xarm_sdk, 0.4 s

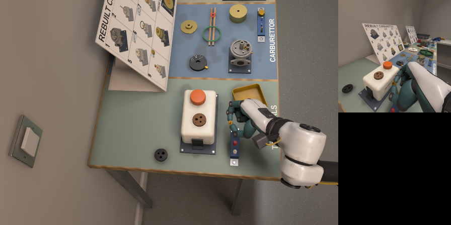R 564 -470 963, 59 8 -80, 37 -91 19, 1, tips 17 34 106, 18 57 108, 6 44 67, -10 42 60, -22 40 54. Base. Camera 546 -106 1815, 19 -39 -90, -97 -21 -12
arm.set_servo_cartesian([564.0, -469.7, 962.5, 166.7, -34.5, 30.0])
arm.set_gripper_position(8)
arm.move_thumb(17.4, 34.4, 106.4)
arm.move_index(18.4, 57.0, 108.1)
arm.move_middle(6.4, 43.6, 67.1)
arm.move_ring(-9.7, 41.6, 59.8)
arm.move_little(-21.6, 40.1, 54.4)
base.move(0.0, 0.0, 0.0)

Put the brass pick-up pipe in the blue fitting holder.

arm.set_servo_cartesian([554.2, -470.7, 956.4, 174.2, -45.5, 7.7])
arm.set_gripper_position(0)
arm.move_thumb(17.5, 36.8, 105.6)
arm.move_index(18.9, 53.9, 106.4)
arm.move_middle(6.3, 43.6, 66.4)
arm.move_ring(-9.7, 41.9, 59.5)
arm.move_little(-21.3, 40.0, 54.5)
base.move(0.1, 0.0, 0.0)
